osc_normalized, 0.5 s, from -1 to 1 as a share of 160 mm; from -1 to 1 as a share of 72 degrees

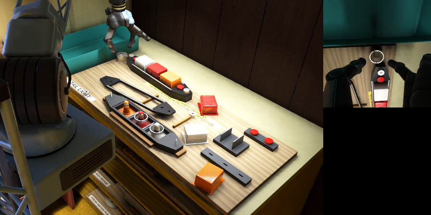R 788 490 90, 5 -2 -100, 98 -21 5, 61, tips 0 -44 176, 30 122 160, 0 41 178, -30 125 157. Base. Camera -221 -559 827, 63 50 -60, 64 -76 4

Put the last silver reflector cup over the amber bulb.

[0.013, 0.018, -0.007, -0.002, 0.001, 0.005, 0.20, 0.000, 0.000, 0.000, 0.000, 0.000, 0.000, 0.000, 0.000, 0.000, 0.000, 0.000, 0.000, 0.000, 0.000, 0.000]
